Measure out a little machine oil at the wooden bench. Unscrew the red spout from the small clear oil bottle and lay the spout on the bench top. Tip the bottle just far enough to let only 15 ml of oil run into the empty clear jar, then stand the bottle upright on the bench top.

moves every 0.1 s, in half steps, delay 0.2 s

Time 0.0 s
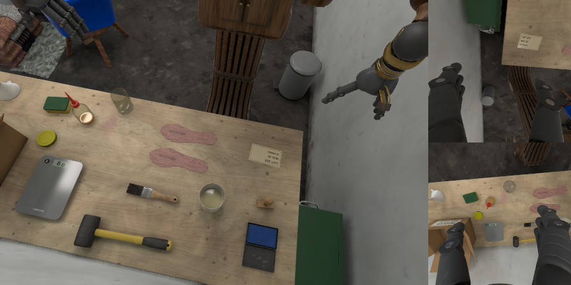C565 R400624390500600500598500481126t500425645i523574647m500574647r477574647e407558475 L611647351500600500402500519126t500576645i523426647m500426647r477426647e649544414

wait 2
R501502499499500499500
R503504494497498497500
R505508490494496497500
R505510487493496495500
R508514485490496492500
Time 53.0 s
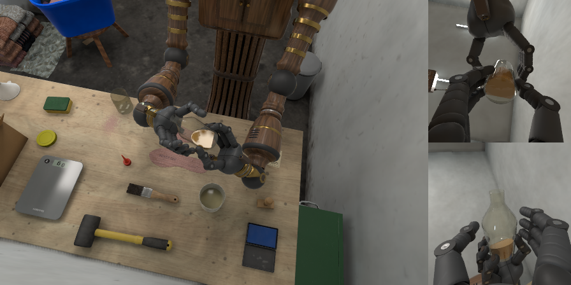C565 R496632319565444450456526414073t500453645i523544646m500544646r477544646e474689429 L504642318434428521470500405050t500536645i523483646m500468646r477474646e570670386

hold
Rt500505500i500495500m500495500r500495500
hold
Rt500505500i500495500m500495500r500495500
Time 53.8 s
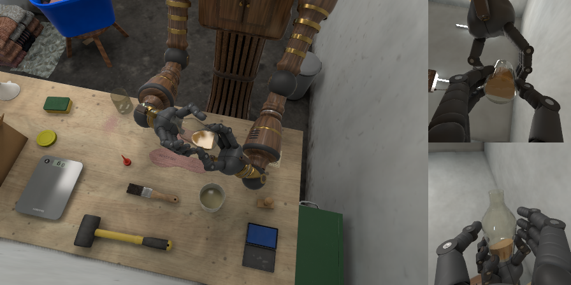C565 R497632318565444449456527414063t500458645i523539647m500539647r477540647e474689428 L504642317434428521470500405050t500536645i523483646m500468646r477474646e570670386

Rt500505500i500495500m500495500r500495500
R500498503t500505500i500495500m500495500r500495500 L500498503
Rt500500501i500495500m500499500 L497498500
Rt500499500i500495500r500495500
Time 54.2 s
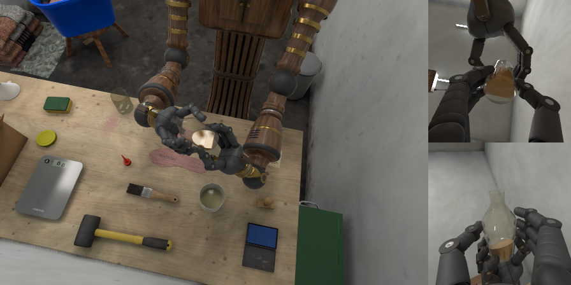C565 R497632318565444449456526414052t500464645i523533647m500534647r477538647e474689429 L505642318434428520470500405050t500536644i523483646m500468647r477473647e570670386

Ri500495500r500495500
Ri500495500 L499498501
Ri500500499r500494500 L500498503
Ri500501500
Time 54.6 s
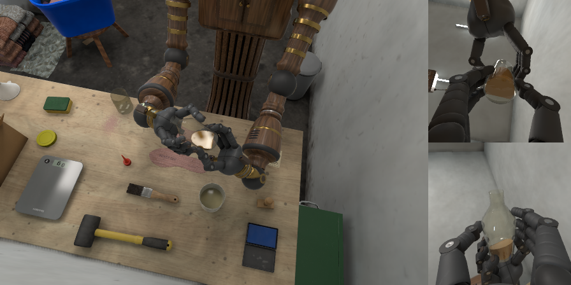C565 R496632318565444449456526414053t500463645i523529647m500533647r477536647e474689429 L504642317434428521470501405050t500535644i523483646m500468647r477473647e570670386

R500498503
R503498503500498500500r500494499 L501498501
Rt500501500i500499500r500498499
Rt500509499i500495499m500495499r500495499 L501498499
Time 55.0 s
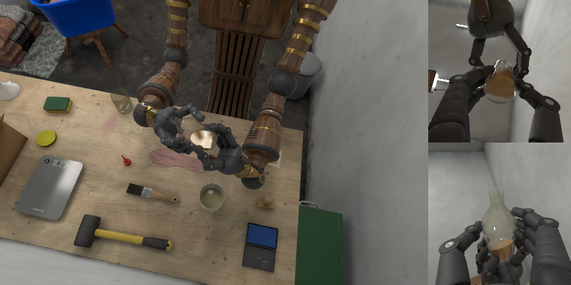C565 R496632318565444449456526414053t500463645i523529647m500533647r477533647e474689429 L504642318434428521470500405050t500536644i523483646m500468647r477473647e569670386

Rt500517497i500491498m500491499r500491498
Rt500520495i500490497m500489498r500488497
hold
Rt500519495i500489497m500488497r500486497 L500496503
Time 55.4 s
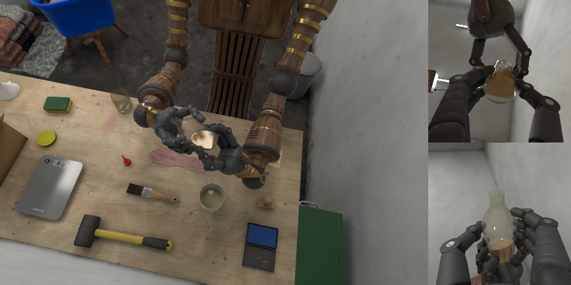C565 R497632318565444449456526414049t500466645i523528646m500532647r477532647e474689428 L504642317434428520470501405050t500536644i523483646m500468647r477473647e570670386

Ri500489498m500488498
R499500501 L499498501
Lt500487498i500506498m500507499r500509498
Lt500497500i500501500m500502500r500502500
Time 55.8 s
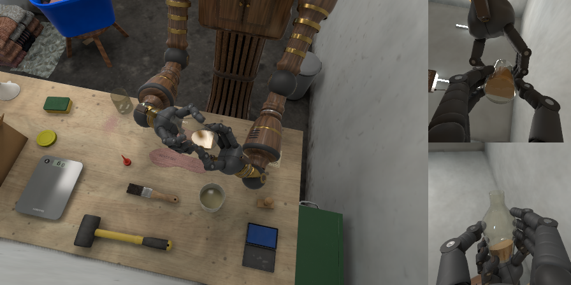C565 R497632318565444449456526414047t500466644i523527646m500532646r477531646e474689428 L504642317434428521470500405050t500535644i523483646m500468647r477474647e570670386

L501496501t500501500i500499500m500499500r500499500
L503496503t500502500i500498500m500497500r500497500
Lt500503500i500496500m500496500r500497500
Lt500505500i500493500m500495500r500493500
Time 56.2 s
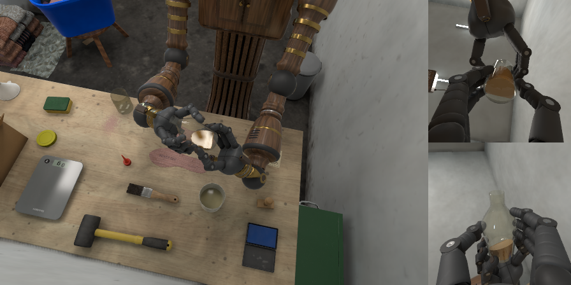C565 R496632318565444449456526414048t500466644i523527646m500532646r477531647e474689428 L504642317434428521470500405053t500537645i523481647m500467647r477472647e570670386

L503500500t500515500i500480500m500487500r500484500
L507506499t500524499i500466499m500482500r500478500
L516516499t500517500m500487500
L529530496t500507500i500483499
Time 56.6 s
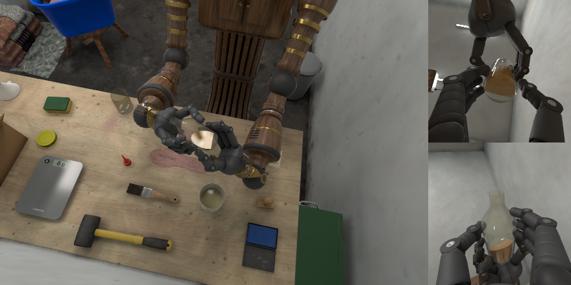C565 R496632318565444449456527414048t500466644i523526646m500531646r477531646e474689428 L505642317434428521470500405063t500542645i523474647m500461647r477465647e570670386

L540544488501498499500t500498500i500496499
R499500499 L552558483506494495500
L559568484510492491500i500501500
L566570486513490491500
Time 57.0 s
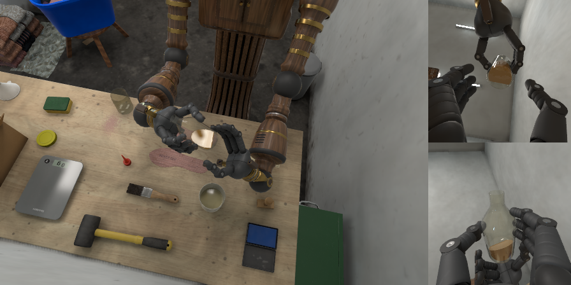C565 R496632318565444449456526414048t500466644i523526646m500531646r477531646e474689428 L512650315433428519471502404090t500556645i523447646m500449647r477448647e574670384

L566568489513490491500
L561564490512490489500
L553556490512490489500
R501500499 L539540492510494493500
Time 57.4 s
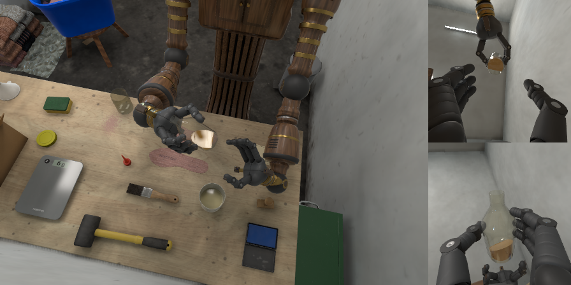C565 R496632318565444449456526414048t500466644i523526646m500531646r477531646e474689428 L526665312427432507478513403088t500554645i523448646m500449647r477448647e583675386

L521522497506496497500
L508508500501498499500
hold
R500496503 L500496503
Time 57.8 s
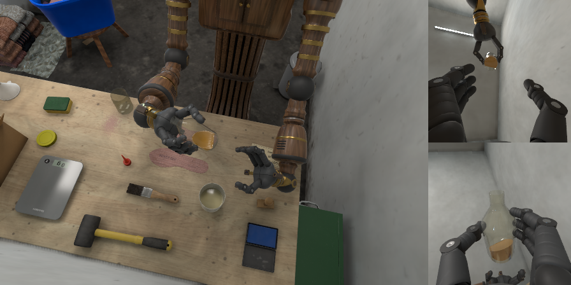C565 R496632318565444449456527414048t500466644i523526646m500531646r477531646e474689428 L533673310424435500483519403088t500554645i523448646m500449647r477448647e589678388

hold
R503500497 L501500499
hold
hold
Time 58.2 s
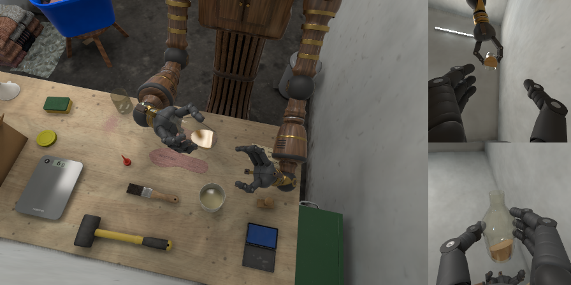C565 R496632318565444449456526414048t500466644i523526646m500531646r477531646e474689428 L533673310424436500484519403088t500554645i523448646m500449647r477448647e589678389

L499498501
hold
L497498500
hold
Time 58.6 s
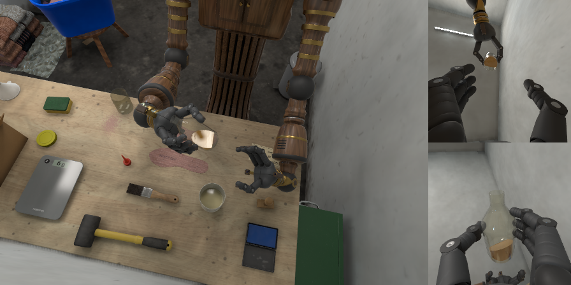C565 R497632318566444450456526414048t500466644i523526646m500531646r477531646e474689428 L533673310424435500484519403088t500554645i523448646m500449647r477448647e589678388

hold
R490504507498500504500 L500500500
R478512520494500508500 L503498503
R459524535491500517500 L500496503
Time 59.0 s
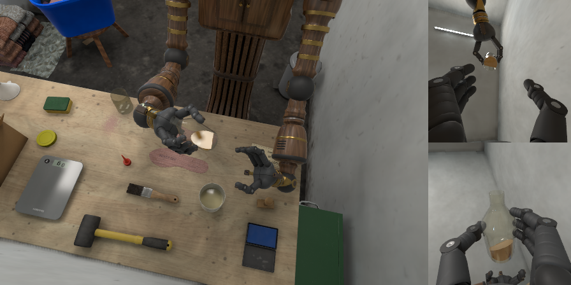C565 R496632318566444450456526414048t500466644i523526646m500531646r477531646e474689428 L533673310424436500484519403088t500554645i523448646m500449647r477448647e589678388

R440536544488500522500 L496498501
R424546550484498528500 L494500500
R419548554483498529500
R422548557482500530500
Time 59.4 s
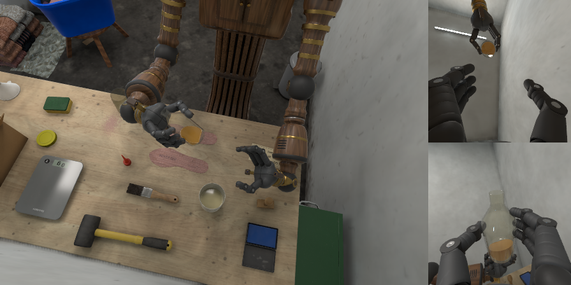C565 R487639326573450454454513412048t500466644i523526646m500531646r477531646e463690433 L533673310424435500484519403088t500554645i523448646m500449647r477448647e589677388

R425548560483500532500
R426546562483498532500
R426548559482498530500
R423548559482498530500
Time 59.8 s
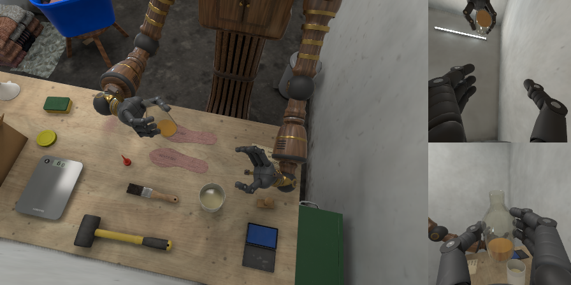C565 R471649337583462459453494412048t500466644i523526646m500531646r477531646e443687443 L532673310424435500484519403088t500554645i523448646m500449647r477448647e589677388

R423548559483498532500 L500498500
R425548557483498532500
R428548555483498532500 L504498499
R428546555483498532500 L503500500
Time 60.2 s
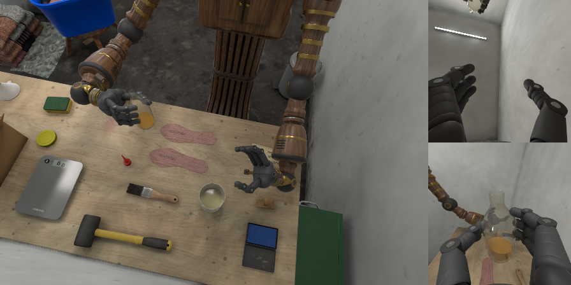C565 R453661352591479464459469414048t500466644i523526646m500531646r477531646e428681453 L532673310424436500484519403088t500554645i523448646m500449647r477448647e589677388

R425548557483498532500
R423548559482498530500
R423548559483498529500
R425548560484500530500
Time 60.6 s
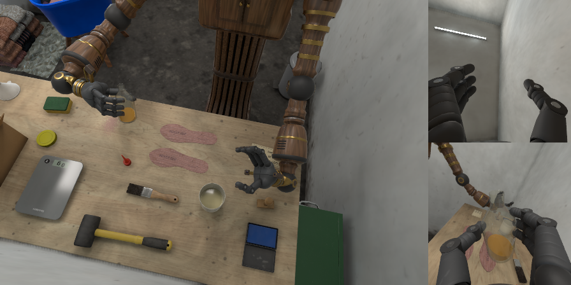C565 R436672364594497466470449419048t500466644i523526646m500531646r477531646e416672462 L533673310424435500484519403088t500554645i523448646m500449647r477448647e589677388

R426548559483500532500
R431544555482498530500
R440540547480498529500
R460532528478500523500
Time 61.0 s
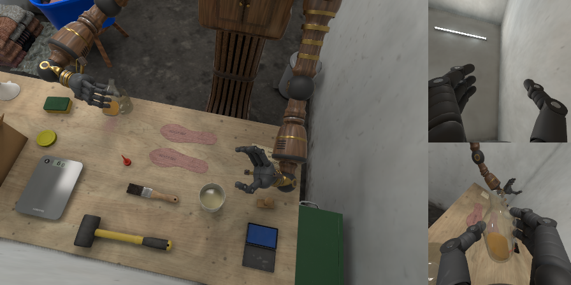C565 R422682375593512466481436426048t500466644i523526646m500531646r477531646e408663470 L532673310424435500484519403088t500554645i523448646m500449647r477448647e589677388

R480524510475500517500
R492516500474500513500
R496512496473500511500
R500510494474500510500
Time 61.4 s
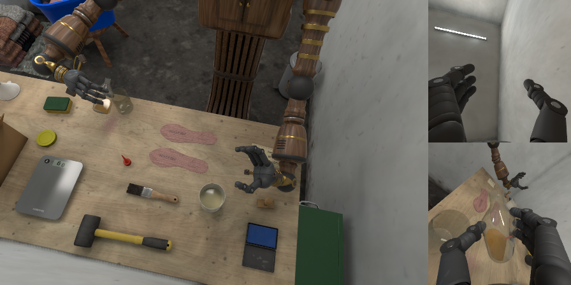C565 R412690382590522463494422438048t500466644i523526646m500531646r477531646e405659474 L532673310424436500484519403088t500554645i523448646m500449647r477448647e589677388

R499510496476500509500
R500508497478500509500
R499506499478500509500
R500506500478500509500
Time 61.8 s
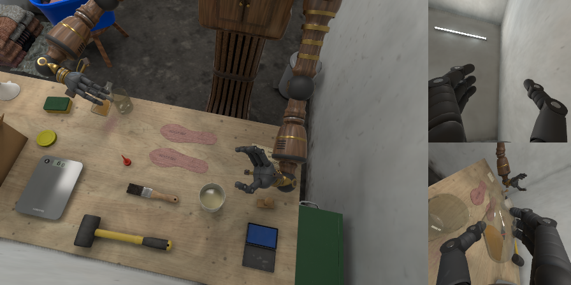C565 R411693381588522458501410456048t500466644i523526646m500531646r477531646e406660475 L532673310424436500484519403088t500554645i523448646m500449647r477448647e589677388

R501506501480500508500 L501498501
R501504501480500508500 L501498501
R499506499481502506500 L499498499
R497506497481502506500
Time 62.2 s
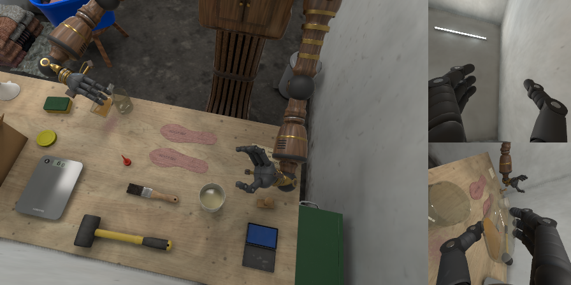C565 R412694381587520455507405471048t500466644i523526646m500531646r477531646e407661476 L533673310424435500484519403088t500554645i523448646m500449647r477448647e589677388

R499504499483500508500
R501502501484500506500
R501502501486500505500
R501500501486500505500
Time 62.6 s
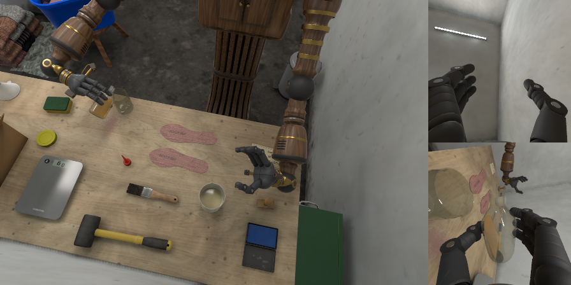C565 R411696380586519452512402484048t500466644i523526646m500531646r477531646e407661477 L532673310424436500484519403088t500554645i523448646m500449647r477448647e589677388

R501500501484500506500
R501500501487500506500 L500500500
R501498501488500505500
R501496501491500502500
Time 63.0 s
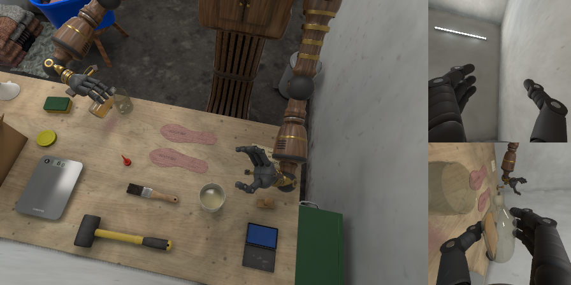C565 R411696380585517450516401495048t500466644i523526646m500531646r477531646e407661478 L533673310424436500484519403088t500554645i523448646m500449647r477448647e589677388

R500496503494500503500
hold
R500500500
hold
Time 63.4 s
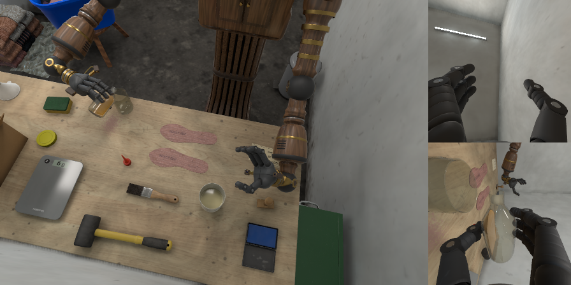C565 R411695380585516449519402500048t500466644i523526646m500531646r477531646e407661479 L533673310424435500484519403088t500554645i523448646m500449647r477448647e589677388

hold
hold
hold
hold
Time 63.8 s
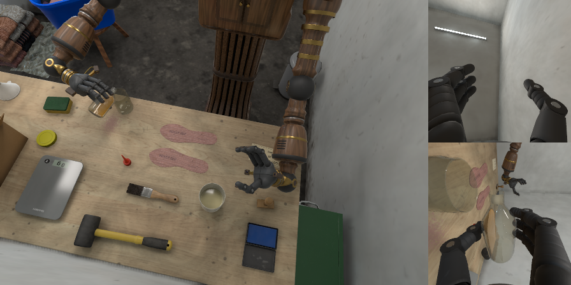C565 R411696380585516449519402500048t500466644i523526646m500531646r477531646e407661479 L533673310424436500484519403088t500554645i523448646m500449647r477448647e589677388

hold
hold
hold
hold
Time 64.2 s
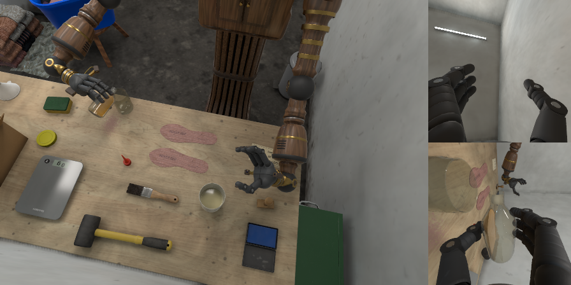C565 R411696380585516449519402500048t500466644i523526646m500531646r477531646e407661479 L533673310424435500484519403088t500554645i523448646m500449647r477448647e589677388

hold
hold
R501498499
hold
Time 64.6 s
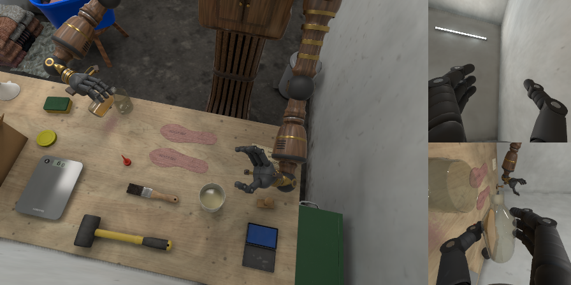C565 R411696381584516449519402500048t500466644i523526646m500531646r477531646e407661479 L532673310424435500483519403088t500554645i523448646m500449647r477448647e589677388

hold
hold
hold
hold
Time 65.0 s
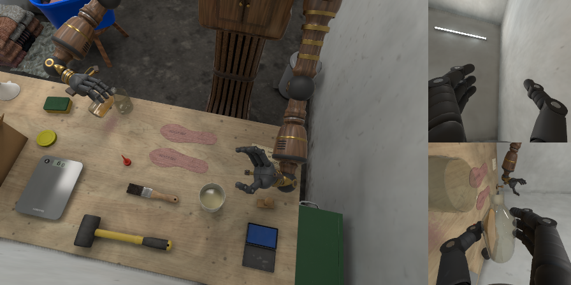C565 R411696380585516449519402500048t500466644i523526646m500531646r477531646e407661479 L533673310424436500484519403088t500554645i523448646m500449647r477448647e589677388

hold
hold
hold
hold
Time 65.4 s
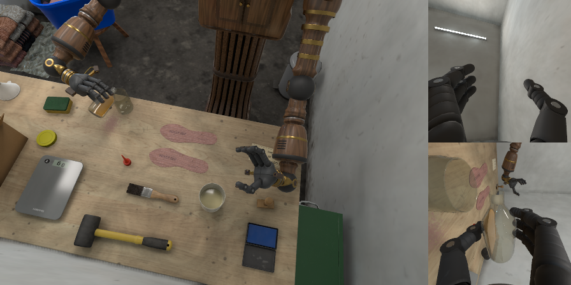C565 R411695380585516449519402500048t500466644i523526646m500531646r477531646e407661479 L533673310424436500484519403088t500554645i523448646m500449647r477448647e589677388

hold
hold
hold
hold
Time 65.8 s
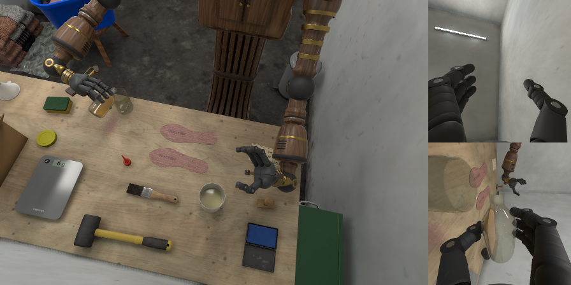C565 R411695380585516449519402500048t500466644i523526646m500531646r477531646e407661479 L533673310424436500484519403088t500554645i523448646m500449647r477448647e589677388

L498498504
R500498506 L498498504
L497498500
R499500499 L497500497
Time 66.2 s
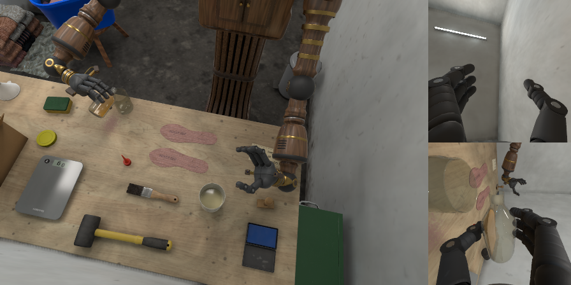C565 R412695380585516449519402500048t500466644i523526646m500531646r477531646e407661479 L533673310424435500484519403088t500554645i523448646m500449647r477448647e589678389

hold
hold
hold
hold
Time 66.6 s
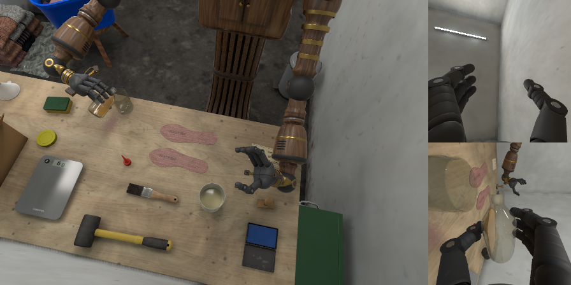C565 R411696380584516449519402500048t500466644i523526646m500531646r477531646e407661479 L532673310424436500484519403088t500554645i523448646m500449647r477448647e589677388

hold
hold
hold
hold
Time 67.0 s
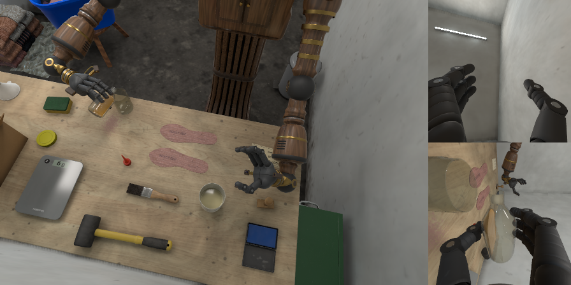C565 R411695380584516449519402500048t500466644i523526646m500531646r477531646e407661479 L532673310424435500483519403088t500554645i523448646m500449647r477448647e589677388

hold
hold
hold
L504498502
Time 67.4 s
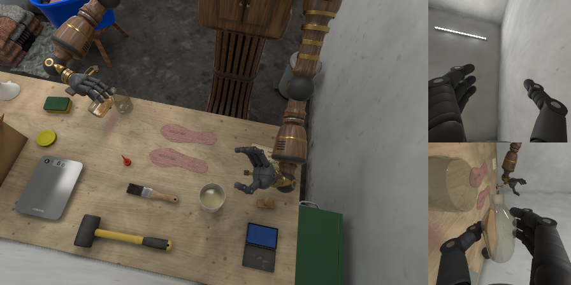C565 R411696381584516449519402500048t500466644i523526646m500531646r477531646e407661479 L532673310424436500483519403088t500554645i523448646m500449647r477448647e589677388

hold
hold
hold
hold
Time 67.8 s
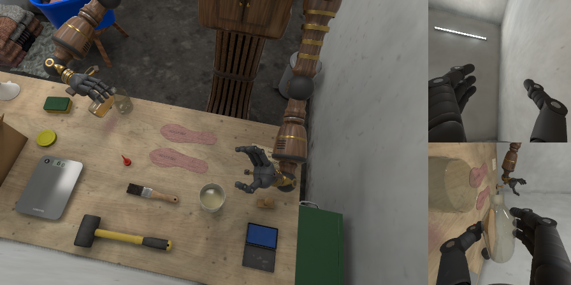C565 R411696380585516449519402500048t500466644i523526646m500531646r477531646e407661479 L532673310424436500484519403088t500554645i523448646m500449647r477448647e589678388

hold
hold
hold
hold
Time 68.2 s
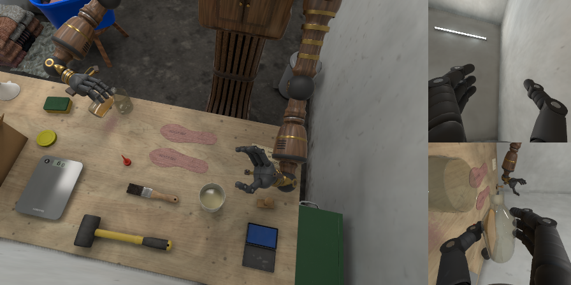C565 R411695380585516449519402500048t500466644i523526646m500531646r477531646e407661479 L533673310424436500484519403088t500554645i523448646m500449647r477448647e589677388

hold
R500498506
hold
hold
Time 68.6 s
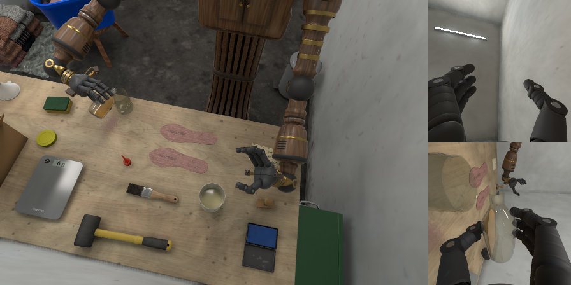C565 R412696380585516449519402500048t500466644i523526646m500531646r477531646e407661478 L533673310424436500484519403088t500554645i523448646m500449647r477448647e589677388

L497500497
hold
hold
hold
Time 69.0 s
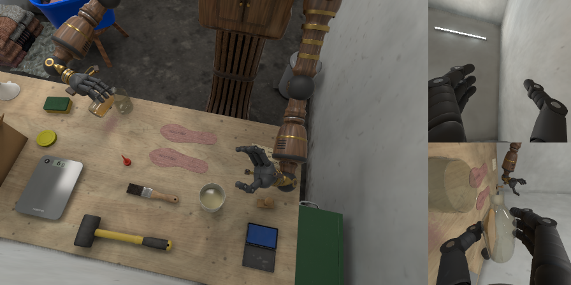C565 R411695380585516449519402500048t500466644i523526646m500531646r477531646e407661479 L533673310424436500484519403088t500554645i523448646m500449647r477448647e589677388

hold
hold
L503500500
hold
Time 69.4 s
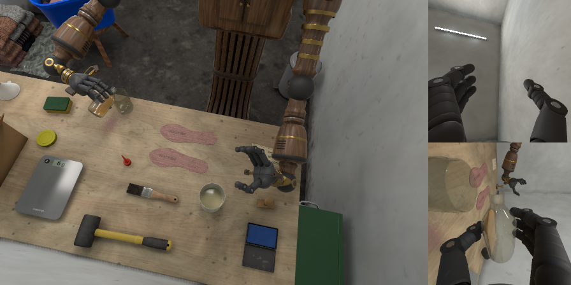C565 R411695380584516449519402500048t500466644i523526646m500531646r477531646e407661479 L532673310424435500483519403088t500554645i523448646m500449647r477448647e589677388

R501498501
hold
hold
L501500499
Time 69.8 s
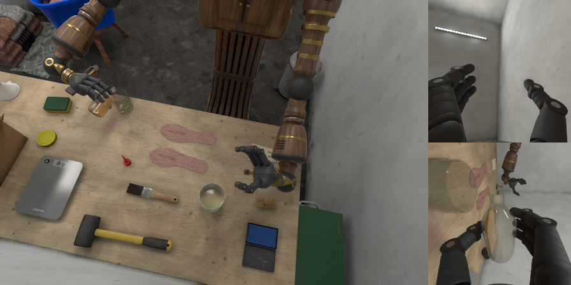C565 R411695381584516449519402500048t500466644i523526646m500531646r477531646e407661479 L532673310424436500483519403088t500554645i523448646m500449647r477448647e589677388

L501500499
hold
hold
hold
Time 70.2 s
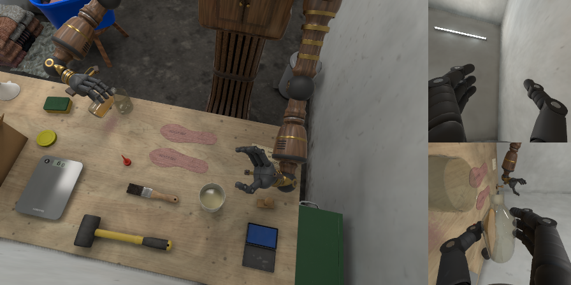C565 R411696380585516449519402500048t500466644i523526646m500531646r477531646e407661479 L533673310424436500484519403088t500554645i523448646m500449647r477448647e589678388

hold
hold
hold
hold
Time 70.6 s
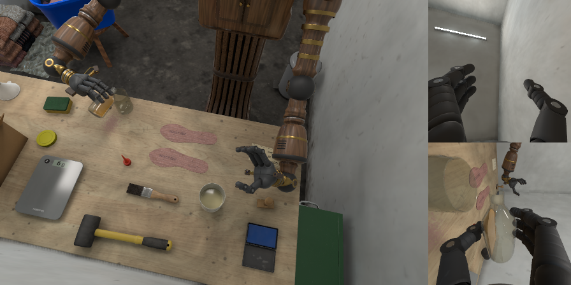C565 R411695380585516449519402500048t500466644i523526646m500531646r477531646e407661478 L533673310424436500484519403088t500554645i523448646m500449647r477448647e589677388

hold
hold
hold
hold
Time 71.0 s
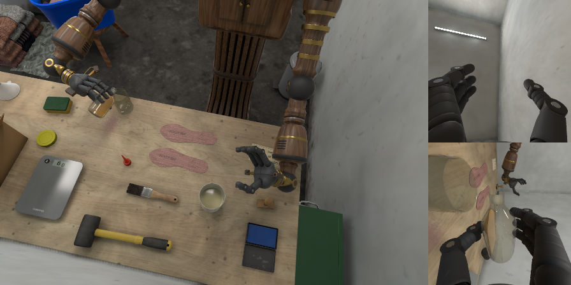C565 R411695380585516449519402500048t500466644i523526646m500531646r477531646e407661478 L533673310424435500484519403088t500554645i523448646m500449647r477448647e589677388

hold
R500498506497500500500
R498498504496500501500
R500498500494498503500
